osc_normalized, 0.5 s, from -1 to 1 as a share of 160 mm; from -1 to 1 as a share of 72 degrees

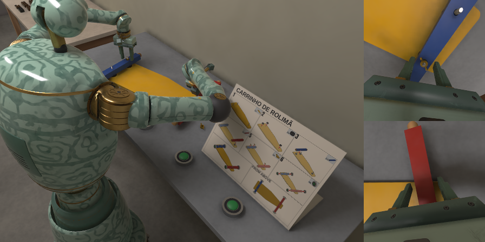R 614 -192 848, 45 2 -89, 4 -100 0, 62. L 613 310 870, 0 0 -100, -31 95 0, 46. Base. Camera -288 -768 1648, 59 46 -67, 62 -79 1

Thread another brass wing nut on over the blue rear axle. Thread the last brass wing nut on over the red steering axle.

[-0.117, -0.079, 0.265, -0.052, 0.045, 0.112, -0.13, -0.170, -0.150, 0.184, 0.000, 0.000, 0.294, 0.17, 0.000, 0.000, 0.000]
